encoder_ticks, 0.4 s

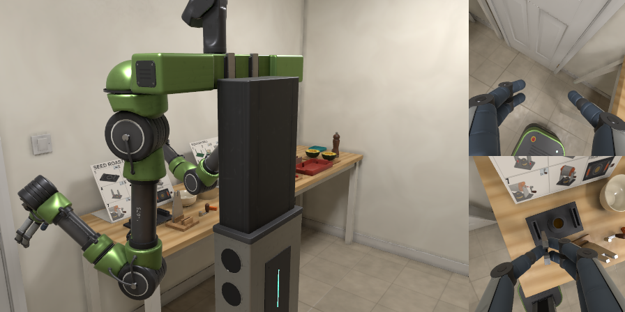R joints 5 36 83 31 -99 103, 712 -236 1022, 21 -17 -96, -23 -97 12, 2, tips 0 -11 145, 12 8 147, -12 8 146. L joints 28 -4 137 49 -96 97, 492 322 1051, 56 13 -82, 39 -91 12, 66, tips 0 42 145, 12 -41 147, -12 -41 146. Torso joints 654. Base. Camera -647 771 1560, 61 -76 -24, -78 -62 0
2100,2453,2997,2403,922,3225,2,0,-11,145,12,8,147,-12,8,146,2367,2007,3604,2604,961,3148,66,0,42,145,12,-41,147,-12,-41,146,654,0,0,2048

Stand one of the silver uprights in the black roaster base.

2110,2503,2840,2461,950,3042,0,0,0,140,12,-1,143,-12,-1,142,2369,2005,3605,2605,960,3148,66,0,42,145,12,-41,147,-12,-41,146,654,0,0,2048
